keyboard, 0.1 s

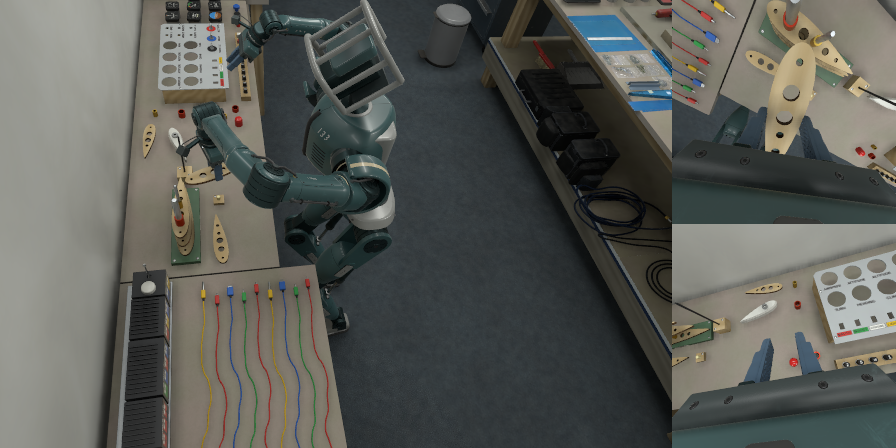R -254 1076 1420, -66 75 -11, -17 0 99, 32. L -236 1072 924, 0 100 0, -50 0 87, 45. Base. Camera 1357, 9 81 58, 99 -11 0

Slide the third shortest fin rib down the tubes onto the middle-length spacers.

L> a4 r4 s2 q4 x12
